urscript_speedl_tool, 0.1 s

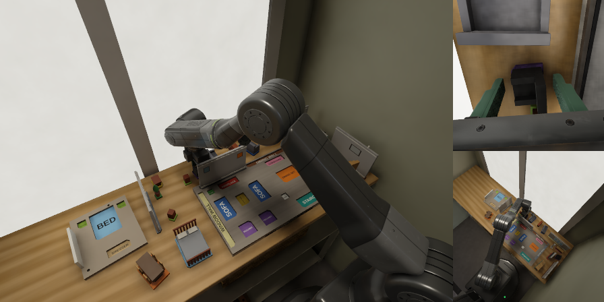R -116 705 621, 0 100 0, 56 -1 -83, 64. Base. Camera 731, -1 70 71, 100 2 0

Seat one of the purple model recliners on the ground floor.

speedl(in_tool([0.000, 0.000, 0.000, 0.00, 0.00, 0.00]), a=5)
rq_move(182)
set_base([0.000, 0.000, 0.00])
